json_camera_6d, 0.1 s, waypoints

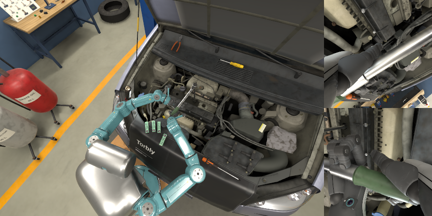R 54 -2 1101, -29 -81 50, 23 45 86, 0, tips 70 93 78, 22 47 77, 5 44 69. L 177 -9 1054, 86 19 -48, -33 -52 -79, 0, tips 66 -96 79, 22 -48 77, 5 -47 73. Base. Camera 2006, -7 -48 -88
{"right": {"position": [0.054, -0.002, 1.101], "rotation": [0.928, -0.367, -0.061, 0.234, 0.450, 0.862], "gripper": 0.000, "thumb": [0.070, 0.093, 0.078], "index": [0.022, 0.047, 0.077], "middle": [0.005, 0.044, 0.069]}, "left": {"position": [0.177, -0.009, 1.054], "rotation": [0.399, -0.833, 0.384, -0.330, -0.521, -0.787], "gripper": 0.000, "thumb": [0.066, -0.096, 0.079], "index": [0.022, -0.048, 0.077], "middle": [0.005, -0.047, 0.073]}, "base": [0.000, 0.000, 0.000]}

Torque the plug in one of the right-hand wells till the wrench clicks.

{"right": {"position": [0.044, -0.015, 1.104], "rotation": [0.946, -0.315, -0.072, 0.217, 0.455, 0.864], "gripper": 0.000, "thumb": [0.065, 0.095, 0.080], "index": [0.022, 0.046, 0.071], "middle": [0.005, 0.044, 0.063]}, "left": {"position": [0.164, -0.014, 1.064], "rotation": [0.468, -0.810, 0.355, -0.289, -0.520, -0.804], "gripper": 0.000, "thumb": [0.064, -0.095, 0.080], "index": [0.022, -0.048, 0.070], "middle": [0.005, -0.048, 0.066]}, "base": [0.000, 0.000, 0.000]}
